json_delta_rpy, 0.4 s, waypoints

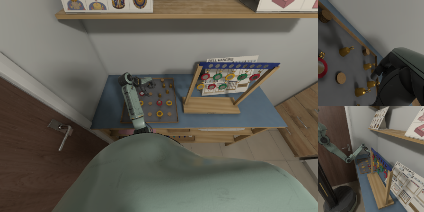R 647 -145 904, -22 -35 -91, 72 -68 9, 46, tips 20 12 149, 19 100 150, 8 53 89, -14 48 80. Base. Camera 96 -23 1549, 51 -18 -84, -33 -94 0

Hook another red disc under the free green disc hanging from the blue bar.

{"arm": {"position": {"x": 70.5, "y": 67.3, "z": -38.4}, "rotation": {"roll": 0.9, "pitch": 5.6, "yaw": -22.3}, "grip": 0.39, "thumb": {"thumb_x": 0.0, "thumb_y": -0.3, "thumb_z": 0.0}, "index": {"index_x": 0.0, "index_y": 0.2, "index_z": 0.0}, "middle": {"middle_x": 0.0, "middle_y": 0.0, "middle_z": 0.1}, "ring": {"ring_x": 0.0, "ring_y": 0.2, "ring_z": -0.7}}, "base": {"forward": 0.0, "left": 0.1, "turn_left": 0.0}}
